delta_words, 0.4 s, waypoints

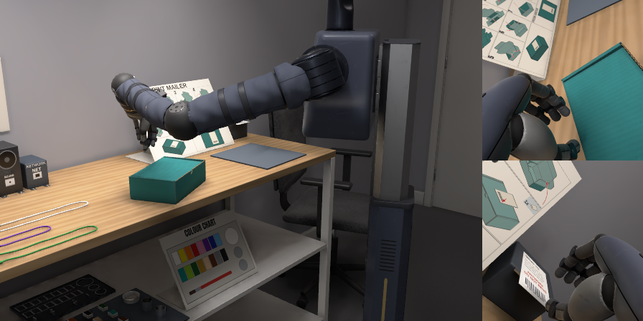R 24 435 2206, -28 74 62, -64 -62 45, 28, tips 15 25 124, 21 68 125, 4 69 125, -12 68 122, -28 71 109. L -288 406 1582, 0 100 0, -23 0 -97, 32, tips 15 -23 124, 21 -70 125, 4 -71 125, -13 -73 122, -27 -75 109. Base. Camera 1418, 0 28 96, 100 1 0

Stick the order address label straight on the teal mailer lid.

R right 1 down 25 near 8 tipaway 18 cw 16 tipleft 10 open 1t500501500m500499500r500500500l500500500 L right 2 up 1 away 1 tipaway 0 open 3t500502500i500498500m500499500r500499500l500500500 B500500499
